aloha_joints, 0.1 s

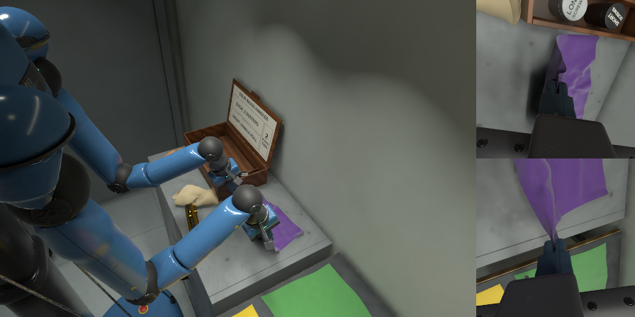R joints 1 5 118 0 -102 -89, 511 -222 124, 34 0 -94, 94 -4 34, 2. L joints -30 14 105 -10 -101 114, 521 1 124, 34 0 -94, 94 -4 34, 2. Torso joints 789. Base. Camera 171 -632 880, 38 66 -65, 87 -50 0
[-0.532, 0.253, 1.825, -0.178, -1.768, 1.996, 0.02, 0.019, 0.081, 2.053, 0.006, -1.783, -1.546, 0.02, 0.789, 0.000, 0.000, 0.000]

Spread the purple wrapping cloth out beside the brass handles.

[-0.545, 0.221, 1.831, -0.162, -1.784, 2.016, 0.00, 0.022, 0.041, 2.058, 0.009, -1.792, -1.548, 0.00, 0.789, 0.000, 0.000, 0.000]
